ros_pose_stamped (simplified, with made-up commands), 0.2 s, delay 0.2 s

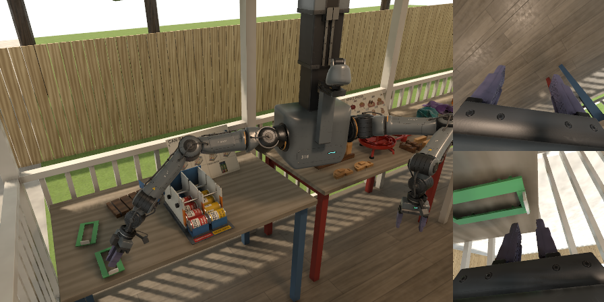R 213 -965 877, 18 -58 -80, 96 30 0, 27. L 425 249 949, 0 -1 -100, -54 -84 1, 74. Base. Camera 1330 -714 1872, -87 19 -44, 24 97 -4
right_pose: {position: {x: 0.2127, y: -0.9646, z: 0.8770}, orientation: {x: 0.563, y: 0.762, z: -0.188, w: 0.258}}
right_gripper: {position: 0.0269}
left_pose: {position: {x: 0.4248, y: 0.2487, z: 0.9491}, orientation: {x: 0.959, y: -0.282, z: 0.001, w: 0.003}}
left_gripper: {position: 0.0744}
base: {forward: 0.0000, left: 0.0000, turn_left: 0.000}

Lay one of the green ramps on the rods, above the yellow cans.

right_pose: {position: {x: 0.2137, y: -0.9633, z: 0.8402}, orientation: {x: 0.563, y: 0.762, z: -0.188, w: 0.258}}
left_pose: {position: {x: 0.4250, y: 0.2492, z: 0.9490}, orientation: {x: 0.959, y: -0.282, z: 0.001, w: 0.003}}
base: {forward: -0.0001, left: 0.0000, turn_left: 0.000}
